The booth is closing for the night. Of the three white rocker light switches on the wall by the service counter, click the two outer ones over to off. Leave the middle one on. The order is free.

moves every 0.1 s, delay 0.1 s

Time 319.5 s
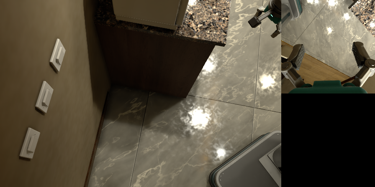C573 R603698368500600500445500583070e618649348

hold
R500502500
R500508500e500508500
R500515500e500515500
R500522500e500520500
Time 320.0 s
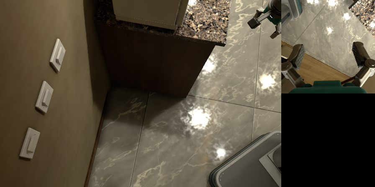C573 R603701368500600500445500583070e618652348

R500527500e500522500
R500529500e500522500
R499528500e500522500
R499528500e500522500
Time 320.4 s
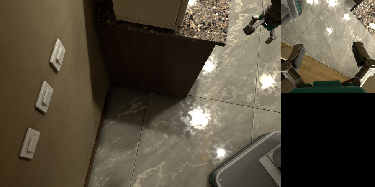C573 R603711368500600500445500583070e618662348

R500529500e500522500
R500529499e500522500
R500528499e500522500
R500526500e500522500
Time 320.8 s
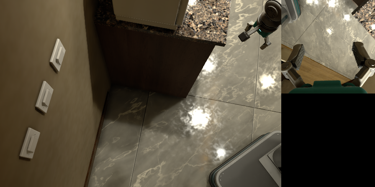C573 R603721368500600500445500583070e618672348

R500520500e500521500
R500512500e500512500
R500503500
hold
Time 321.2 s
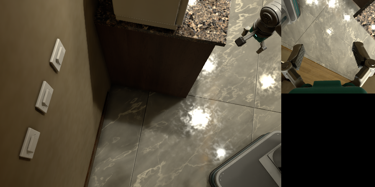C573 R603727368500600500445500583070e618678348

hold
hold
R486499497500502502460
R472499493499504505460
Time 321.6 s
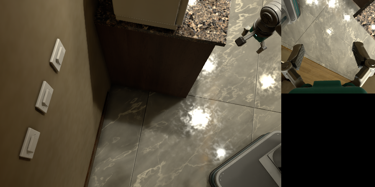C573 R601726367499600500446499584069e617678347

R459500490498506507460
R451499489498507508460
R447498489499507508460
R447498489499507509460
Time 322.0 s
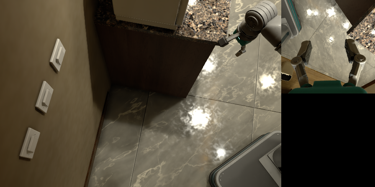C573 R581726363488599499454496589041e604678345

R447498489498507510460
R448497490498508509500
R448496490498508509500
R447495490498507509500
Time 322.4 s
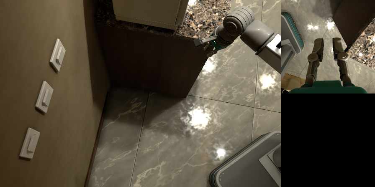C573 R558725358475597498465493594005e589678342

R448495491498507509500
R448495492498508510500
R448494492498508510500
R449494493499507509500
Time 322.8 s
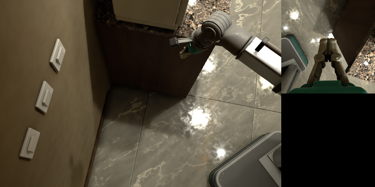C573 R535723354462593499477492597000e574678340

R449493493499507509500
R449493493498508510500
R449493494498508510500
R450492494498507509500
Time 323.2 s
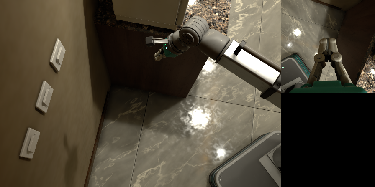C573 R513720351450587502489492599000e558678337

R450492494498507509500
R451491494499507509500
R451491496499508509500
R451490496498508509500
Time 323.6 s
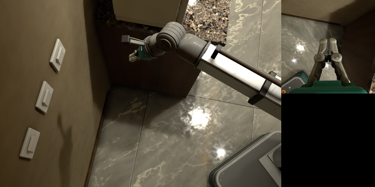C573 R491717349440580506501493600000e543678334

R452490496498507509500
R453489496499507509500
R454489497499507509500
R455490496498507509500
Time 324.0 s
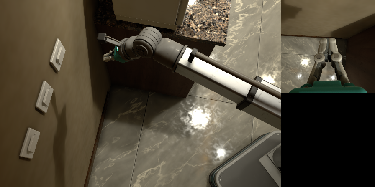C573 R471712347431571511513497599000e527678331

R462491498498506508500
R472493498499505506500
R486496499
hold
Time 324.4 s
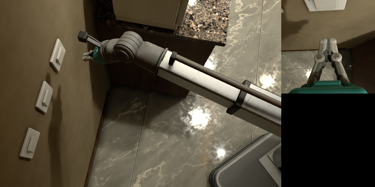C573 R458710346426566515520500598000e517678329

hold
hold
hold
hold
R486502503500500499500
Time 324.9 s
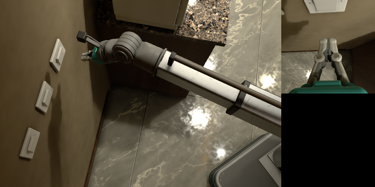C573 R458710346426566515520500598000e517678329

R471503505499500498500
R463504506499500497500
R466503505500500497500
R476501504
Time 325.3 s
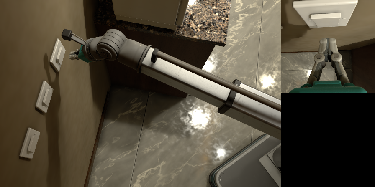C573 R445711348429569515520500598000e503678332

R485500503
R491500502
R493500501
hold
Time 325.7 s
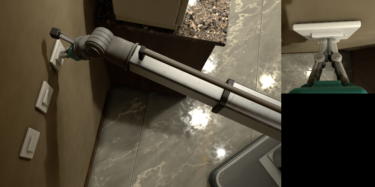C573 R440711349429569515520500598000e498678333

hold
R506500499
R514500496
R519500486
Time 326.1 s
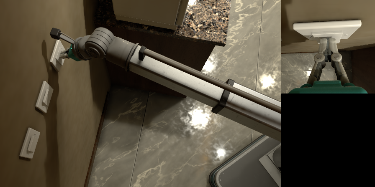C573 R442711349429569515520500598000e500678332

R517499475
R510500461
R503500451
R497500445
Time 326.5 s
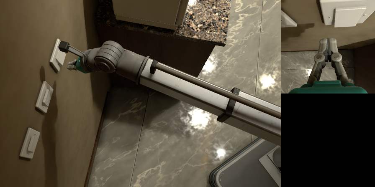C573 R447711333429568515520500598000e506678318

R494500446
R492500447
R491500447
R489499446
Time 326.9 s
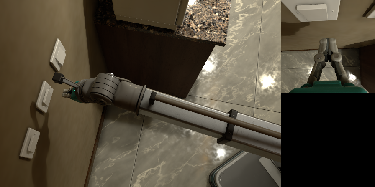C573 R444711310429569515520500598000e503678297

R486500447
R484500448
R483500450
R482499456
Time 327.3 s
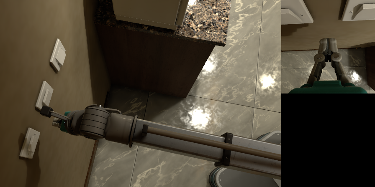C573 R438711287429569515520500598000e497678277

R481499463
R480500475
R481500487
R484500496
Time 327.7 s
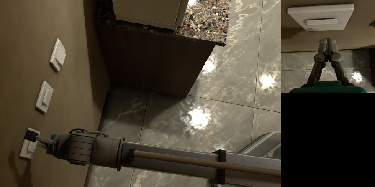C573 R429711275429569515520500598000e489678266

R487499501
R490499503
R492499503
hold
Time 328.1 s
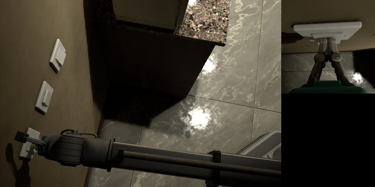C573 R425711276429569515520500598000e485678267

hold
R506500499
R517500497500500500540
R531499494500500500540
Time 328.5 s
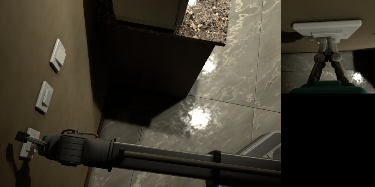C573 R428712275429569515520500598000e488678266

R540498492500500500540
R543499491500500500540
R542500491500500500540
R537500493500500500540
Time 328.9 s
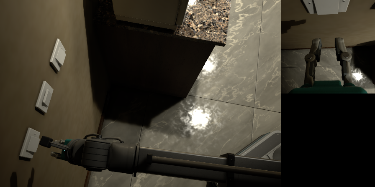C573 R446711271429569515520500598029e505678263

R528501495500500500540
R515501497
hold
R500500500
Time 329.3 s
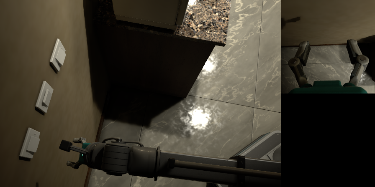C573 R454711270428568515520500598064e513678261

hold
hold
hold
hold
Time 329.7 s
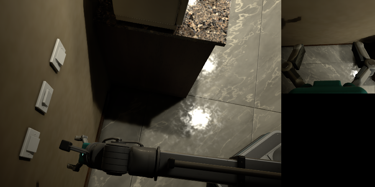C573 R453711270429568515520500598069e513678261

hold
hold
hold
hold
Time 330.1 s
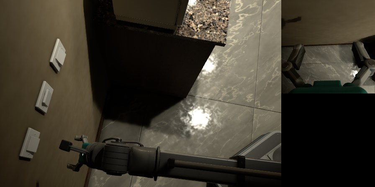C573 R453711270429568515520500598069e513678261

hold
hold
hold
hold
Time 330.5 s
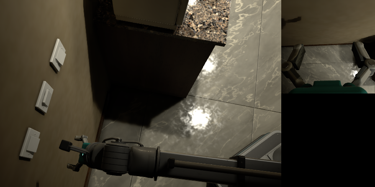C573 R453711270429568515520500598069e513678261

done
